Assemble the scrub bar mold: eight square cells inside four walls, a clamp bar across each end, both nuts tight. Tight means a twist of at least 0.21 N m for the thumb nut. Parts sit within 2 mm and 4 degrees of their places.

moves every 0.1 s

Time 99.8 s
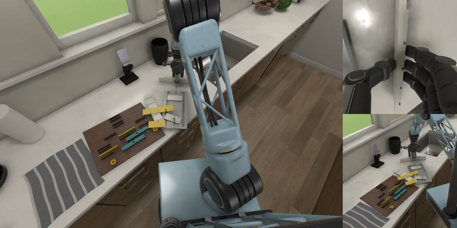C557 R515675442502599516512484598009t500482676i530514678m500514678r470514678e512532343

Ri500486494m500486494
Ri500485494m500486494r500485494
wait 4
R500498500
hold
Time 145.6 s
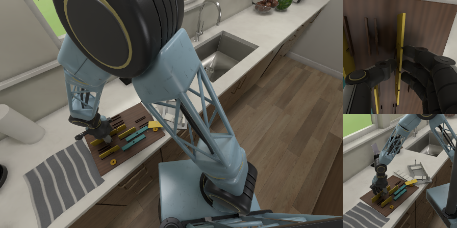C557 R413676332490598516443481580010t500481676i530515678m500515677r470514677e487517296

R500499500t500497500
R500495500
R501488500
R501477500
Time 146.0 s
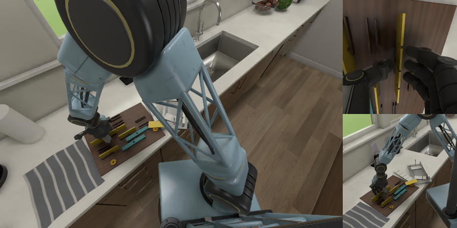C557 R413674332490598516443481580017t500478676i530519678m500519677r470518678e489516295

R501467500
R500466500
R500475499
R500487500
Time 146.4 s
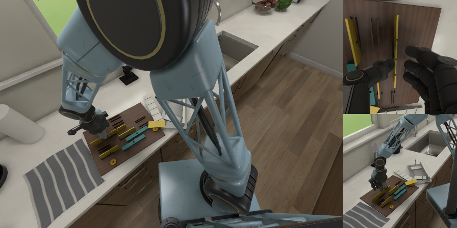C557 R413662332489598516443481580017t500478676i530519678m500519677r470518678e496511293

hold
hold
hold
R500500500
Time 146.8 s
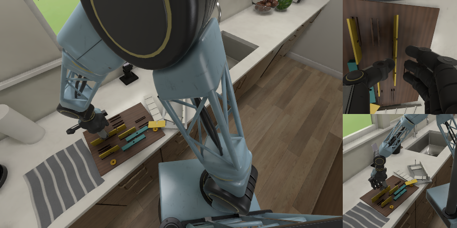C557 R413661332490598516443481580017t500478676i530519678m500519677r470518678e497511292

hold
hold
Rt500499501i500502501m500502501r500503501
Rt500487505i500517504m500514505r500521506
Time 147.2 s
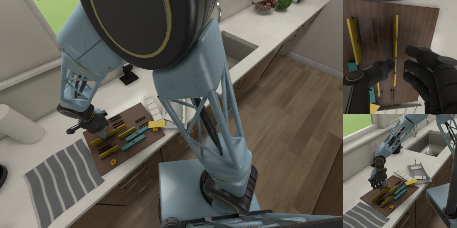C557 R413660332490598516443481580018t500478676i530519678m500519678r470519678e497511292

Rt500463508i500548505m500539507r500548506
Rt500443503i500578494m500554503r500577494
Rt500439495i500587477m500555496r500585476
Rt500458493i500562475m500539493r500560475
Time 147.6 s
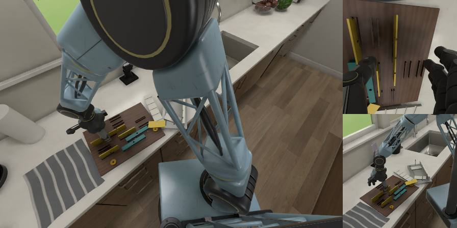C557 R413661332490598516443481580115t500431682i530591678m500569683r470591678e497511292

Ri500532481
Rt500490497i500512490r500512490
hold
Rt500498499i500504497
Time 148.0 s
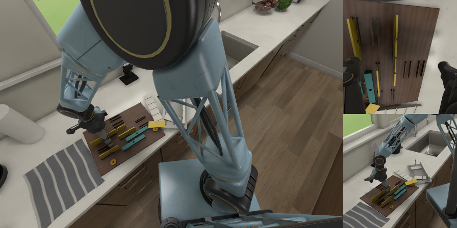C557 R413660332490598516443481580152t500408676i530621660m500590678r470623658e497511292

Ri500505496m500501500
Rt500501499i500503497m500499500
R500498500t500504499m500495500
R501496500t500507499m500491500
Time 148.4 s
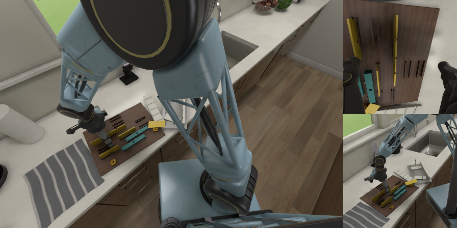C557 R413660332490598516443481580152t500409676i530623659m500588678r470624657e497511292

R503493501500501500500t500509500m500490500
R507490502500502500500t500510500m500490500
R516492504499504499500t500510500m500490500
R525496506498507498500t500508500m500489500
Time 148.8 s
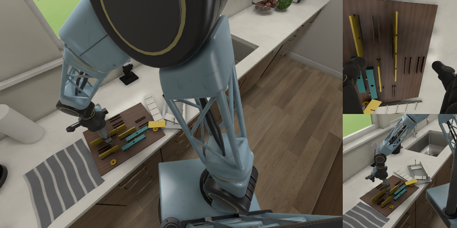C557 R416657333491598516445481582131t500421676i530621660m500575678r470625657e500509291

R531499509498508497500t500507500m500489500
R532499510498509497500t500506500m500489500
R533500509497509497500t500507500m500489500
R533501509497509497500t500507500m500489500
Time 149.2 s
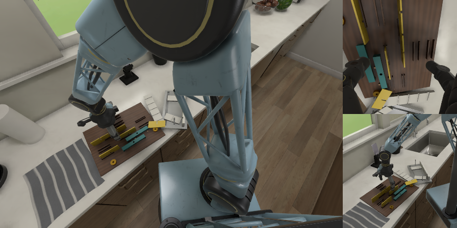C557 R429657336496599514455486588111t500428676i530621660m500562678r470624657e506507291

R534503510498509497500t500508500m500488500
R534503510498510497500t500509500m500488500
R535503510498510497500t500509500m500488496
R535503510497510497500t500509500m500488491
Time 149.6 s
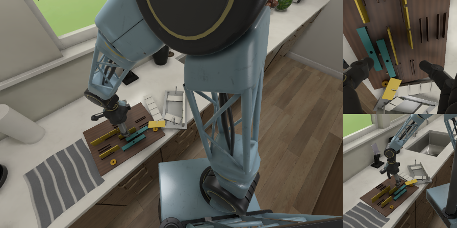C557 R443658340501599511467490594088t500437676i530621660m500548678r470625657e510505291

R535503510497509497500t500509499m500489486
R534503510498509497500t500509499m500491485
R535503510498509497500t500509500m500497493
R535503509498510497500t500510496m500498495
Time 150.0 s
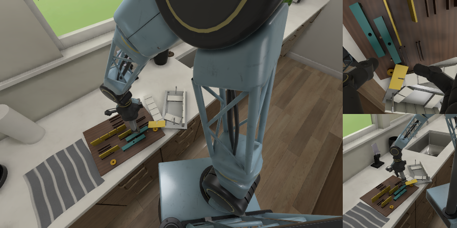C557 R457659343506600507479494598065t500447676i530621660m500535662r470624657e515504292

R534503510498510497500t500511491
R534504509497509496500t500512486
R532506509497508497500t500510486
R529509509498508497500t500508496i500503498m500494498r500498502
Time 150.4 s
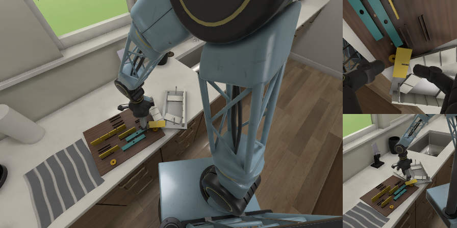C557 R471661346510599502492499600050t500461664i530621660m500534660r470624657e518504293

R528510508499508497500t500496504i500504496m500499500r500501500
R527511507499507497500t500497501
R520514505499505498500t500501496i500502498m500501501
R511517503t500506497i500497503m500493498r500497503
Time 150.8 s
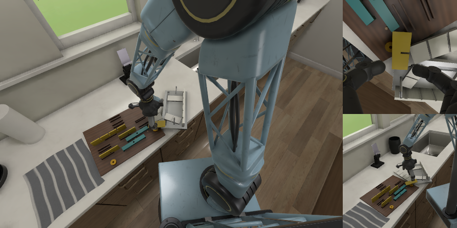C557 R481666349513599499502501600048t500462662i530624657m500533660r470624658e517505297

R504515501t500502497i500501500m500501501r500501499
R501510500t500500497
Rt500499497m500505501
hold
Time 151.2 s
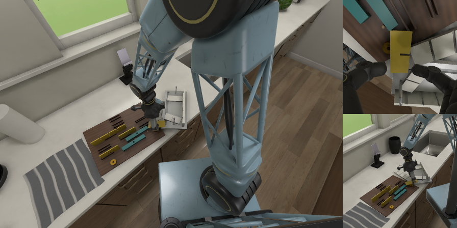C557 R482670349514599499503501600046t500464658i530624658m500533660r470623659e515506300

hold
hold
R500505500
R500510500
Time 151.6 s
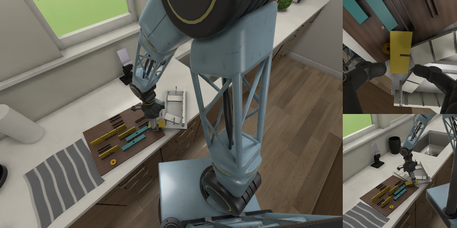C557 R482671349514599499503501600047t500464658i530624658m500534660r470623659e514507300

R500513500
R501511500501499499500
R501507500
hold
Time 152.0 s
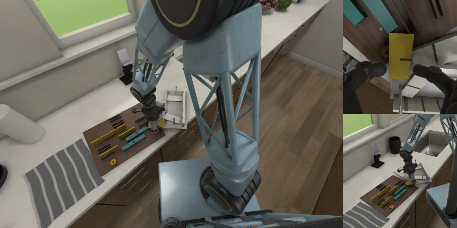C557 R482675349515599500502500600047t500464658i530624658m500534660r470623659e511508303

hold
hold
hold
R500501500
R501503500
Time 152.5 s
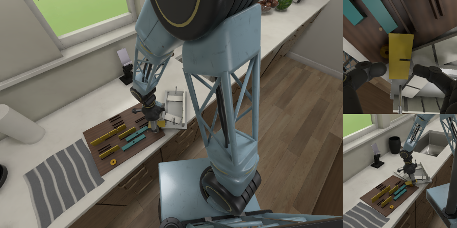C557 R482676349514599500502500600047t500464658i530624658m500534660r470623659e511508303

R501505500
R501506500
R501506500
R501506499
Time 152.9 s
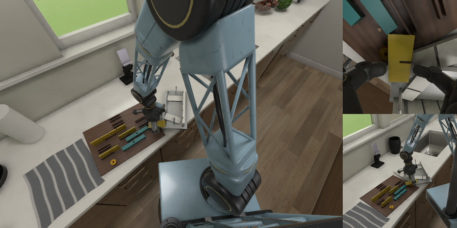C557 R483678349515599500502500600047t500464658i530624658m500534660r470623659e510509304

R501506499
hold
hold
R500499500
hold
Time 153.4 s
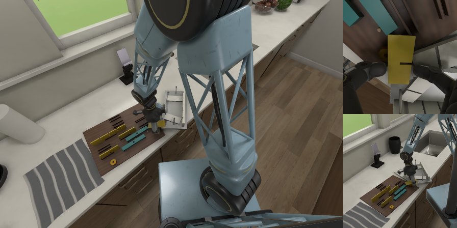C557 R483679349515599500502500600047t500464658i530624658m500534659r470623659e509510305

R500500500m500500501
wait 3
Rt500502500m500497500r500502498
Rt500506500m500493500
Rt500509500m500490500
Rt500507500m500495500
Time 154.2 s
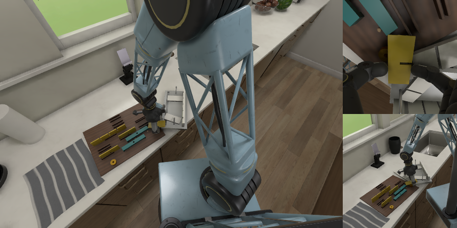C557 R483679349515599500502500600037t500468658i530624658m500529660r470622659e509510305

Rm500495500
Rt500500499i500500499m500498499r500502498
Rt500501498i500497502m500495498r500499501
Ri500494505r500496504
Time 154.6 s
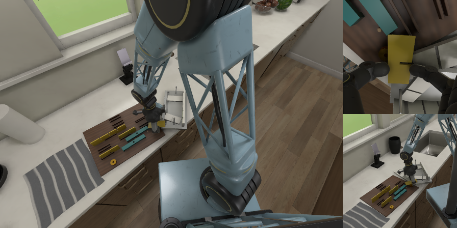C557 R483679349514599500502500600035t500469658i530620661m500527660r470622660e509510305

Rt500503499i500495504r500494505
Ri500496503r500494505
hold
hold
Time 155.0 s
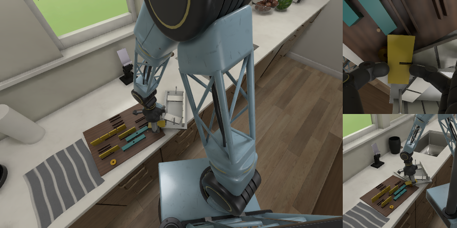C557 R483679350514599501502499600035t500469658i530616664m500527660r470615665e509510304

R501498499i500497502m500495499r500498502
R501495499
R501492499
R500491500
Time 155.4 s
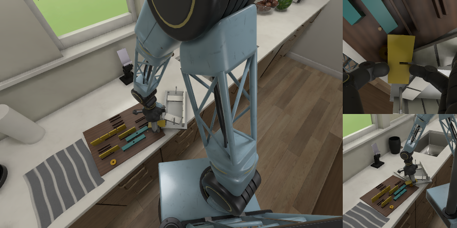C557 R483677349514599500502499600035t500469658i530610669m500527660r470613667e510509303

R500491501t500504499m500494498r500498501
R500491500
R500490500
R500489500r500496502
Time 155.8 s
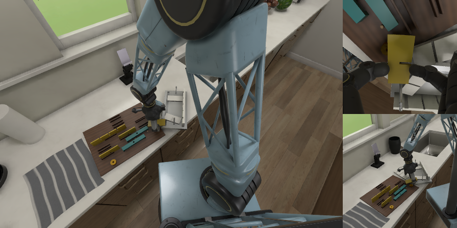C557 R483673349514599500502500600035t500469658i530608670m500527660r470611668e513507301

hold
R500497500r500495503
Rr500495503
hold
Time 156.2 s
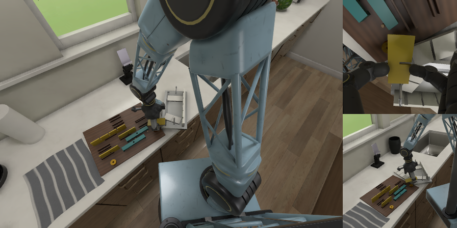C557 R483671349515599500502500600035t500469658i530608670m500527660r470606671e514507300

hold
R500498500
R500495500
R500485500
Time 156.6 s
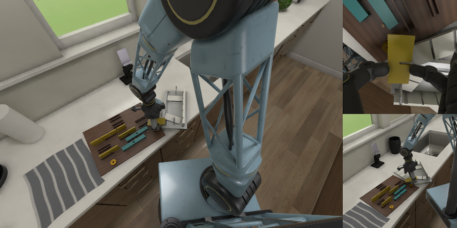C557 R483670349515599500502500600035t500469658i530608670m500527660r470603672e515506299

R501476501
R503471502500498500500
R505471503499495500500
R507474506499492501500
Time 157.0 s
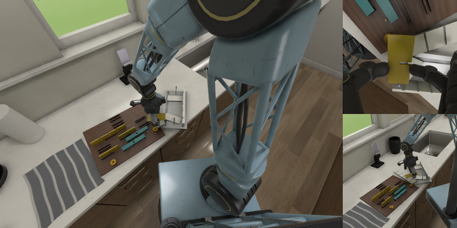C557 R484659350514599500497500600035t500469658i530608670m500527660r470603672e521503293

R509478508499490501500
R512484509499488501500
R514489511499486501500
R516493513499483501500
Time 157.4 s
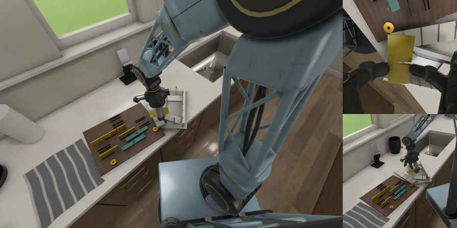C557 R489652354512599501479501598035t500469658i530608670m500527660r470603672e528501289

R518497515499481501500
R518500515499481501500
R518500516499481501500
R519499515499480502500
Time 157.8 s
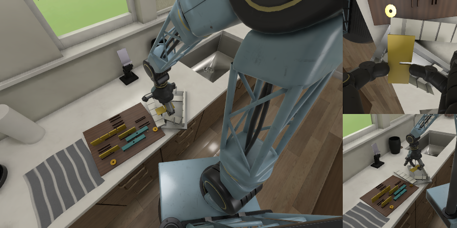C557 R496652360509600502453502588035t500469658i530608670m500527660r470603672e531500289

R519500515499480502500
R519500515499481501500
R518500516499481501500
R518500516499480502500
